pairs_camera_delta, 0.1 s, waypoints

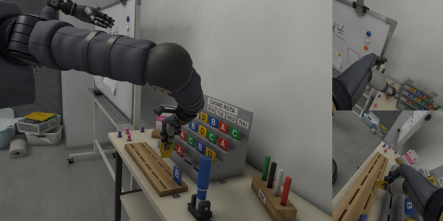R 5 123 924, -11 93 34, -39 -35 85, 0, tips 15 41 124, 24 53 125, 6 54 125, -10 42 56, -22 42 51. L -280 -405 1157, 80 60 -11, -39 36 -85, 96, tips 15 12 123, 21 -106 124, 4 -106 125, -13 -107 122, -28 -104 102. Base. Camera 468, 7 -96 -26

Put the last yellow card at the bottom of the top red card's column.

R: position x=+10 y=+0 z=+0 rotation rx=+1.0 ry=+14.7 rz=+4.3 thumb thumb_x=+1 thumb_y=+12 thumb_z=-4 index index_x=-1 index_y=-6 index_z=-2 middle middle_x=-1 middle_y=-5 middle_z=-3 ring ring_x=+0 ring_y=+0 ring_z=+0 little little_x=+1 little_y=-1 little_z=+1 | L: position x=+0 y=+0 z=+0 | base forward=+1 left=+0 turn_left=+0.0
